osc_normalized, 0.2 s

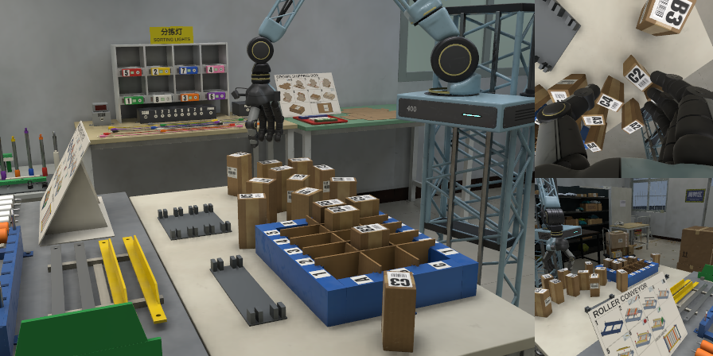R 483 -405 223, -1 0 -100, -90 -43 1, 81, tips 0 -53 176, 30 51 178, 0 51 178, -30 51 178. Camera 1575 1032 548, -59 -77 -25, -79 61 -2

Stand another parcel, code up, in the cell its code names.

[-0.030, -0.334, -0.014, 0.000, -0.003, -0.138, -0.08, 0.000, 0.000, 0.000, 0.000, 0.000, 0.000, 0.000, 0.000, 0.000, 0.000, 0.000, 0.000]
